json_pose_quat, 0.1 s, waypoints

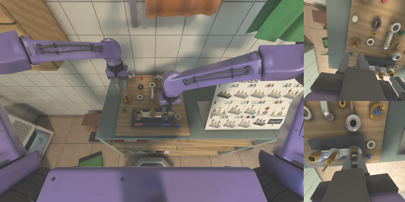R 395 -77 116, 0 0 -100, 9 -100 0, 20. L 515 158 164, 0 0 -100, 0 -100 0, 31. Base. Head 0 57. Camera 120 0 629, 54 0 -84, 0 -100 0
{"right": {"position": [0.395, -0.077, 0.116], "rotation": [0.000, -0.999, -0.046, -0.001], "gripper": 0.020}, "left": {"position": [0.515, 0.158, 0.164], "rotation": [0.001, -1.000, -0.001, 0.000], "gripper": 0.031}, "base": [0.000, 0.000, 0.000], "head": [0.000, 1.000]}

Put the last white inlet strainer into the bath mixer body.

{"right": {"position": [0.395, -0.077, 0.100], "rotation": [0.001, -0.999, -0.052, -0.002], "gripper": 0.009}, "left": {"position": [0.516, 0.158, 0.164], "rotation": [-0.002, -1.000, -0.008, 0.000]}, "base": [0.000, 0.000, -0.001]}
